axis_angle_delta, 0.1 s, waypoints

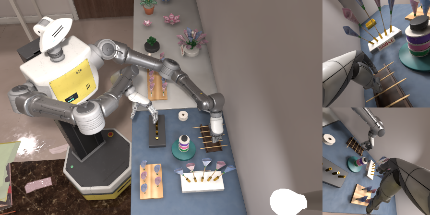R 443 151 279, 27 -36 -89, 86 51 5, 104, tips 9 -10 133, 25 112 135, 7 113 135, -11 113 131. L 714 405 71, -5 3 -100, -77 64 6, 4, tips 17 -36 122, 19 -65 124, 7 -47 80, -10 -44 71. Base. Camera 1070 -346 1397, -43 43 -79, 73 68 -3

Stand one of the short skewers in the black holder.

right position: -0.1 -0.1 0.1
left position: 0.0 0.1 -1.0; rotation: 0.03 0.30 0.95 0.4; gripper: 0.3; thumb: 0.0 -0.2 -0.1; index: 0.0 0.3 -0.2; middle: 0.0 0.0 0.1; ring: 0.0 0.1 0.0
base: 0.0 0.1 0.0
